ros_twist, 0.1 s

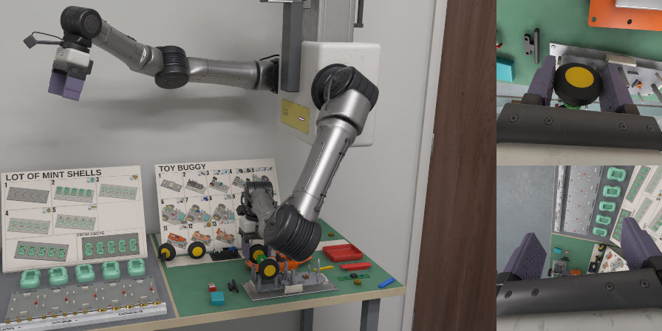R 704 20 1334, 29 11 -95, 34 -94 0, 94. L 210 56 875, 0 0 -100, -100 0 0, 54. Base. Camera 659 1392 1496, -29 -92 -25, -96 29 2

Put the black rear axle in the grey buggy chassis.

right_twist: {linear: {x: 0.000, y: 0.000, z: 0.000}, angular: {x: 0.00, y: 0.00, z: 0.00}}
right_gripper: {position: 0.094}
left_twist: {linear: {x: 0.002, y: -0.004, z: -0.099}, angular: {x: 0.00, y: 0.00, z: 0.00}}
left_gripper: {position: 0.045}
cmd_vel: {linear: {x: 0.000, y: 0.000}, angular: {z: 0.00}}
